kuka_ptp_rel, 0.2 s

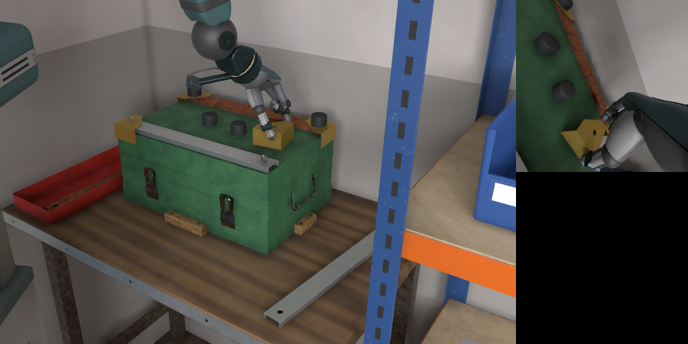R joints 46 56 111 -31 -34, 444 -406 207, -10 -38 -92, 94 -33 4, 45, tips 15 6 124, 15 88 126, 6 44 74. Torso joints 794. Base. Camera -583 -465 634, 88 9 -46, 9 -100 -1

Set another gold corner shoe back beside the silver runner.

GRIP(38.9)
SET_thumb({thumb_x -1.0, thumb_y 0.1, thumb_z 0.0})
SET_index({index_x -1.0, index_y -0.7, index_z 0.0})
SET_middle({middle_x 0.0, middle_y 0.0, middle_z 2.6})
